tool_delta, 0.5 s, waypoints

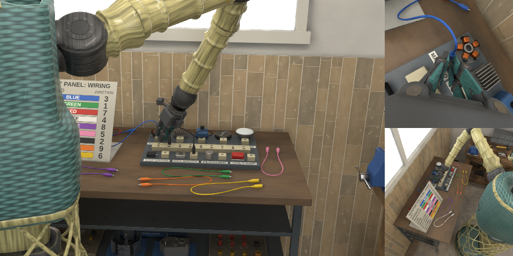R -108 717 1859, -39 82 43, 75 0 67, 10. Base. Camera 775, 1 35 94, 100 -2 0

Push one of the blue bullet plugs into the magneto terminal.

R493501504500498500490 B500500500
